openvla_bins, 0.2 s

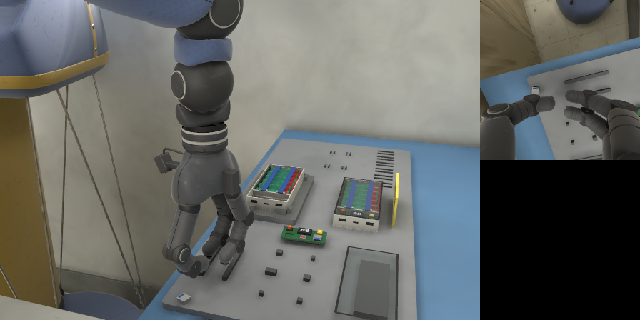R -44 149 690, 1 94 35, 58 -29 76, 15, tips 0 -19 159, 15 18 160, -15 18 160. Base. Camera 433, 0 -93 -36

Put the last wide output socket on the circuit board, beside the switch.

107 134 112 130 139 132 24 128 128 128 128 128 128 128 128 128 128 128 128
